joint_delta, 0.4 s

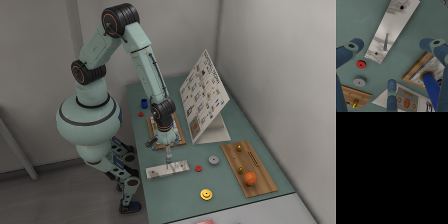R joints 52 32 116 11 28 -151, 255 -352 126, 0 0 -100, 1 100 0, 96, tips 0 -56 146, 48 28 147, -48 28 147. Torso joints 291. Base. Camera 134 -1077 1010, 14 73 -66, 97 -23 -4

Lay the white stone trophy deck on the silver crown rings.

R501509499499487494501t500500500i501501500m500500500
